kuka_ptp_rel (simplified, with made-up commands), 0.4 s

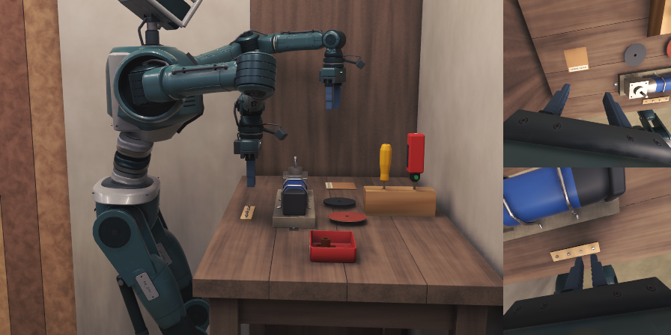R joints 99 38 -112 134 -96 72 -79, 298 -116 104, 0 1 -100, -11 -99 -1, 15. L joints 113 32 -109 65 110 -92 2, 573 246 278, 0 -1 -100, -47 -88 0, 62. Torso joints 433. Base. Camera 261 -1748 448, 2 98 -18, 100 -2 0

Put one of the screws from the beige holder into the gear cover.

R: PTP_REL {A1 -6.43, A2 -0.33, A3 -6.99, A4 -1.86, A5 -11.37, A6 -4.74, A7 2.03}
L: PTP_REL {A1 0.10, A2 -0.01, A3 0.03, A4 -0.04, A5 0.04, A6 -0.11, A7 -0.02}
SET_torso({t1 -1.0})
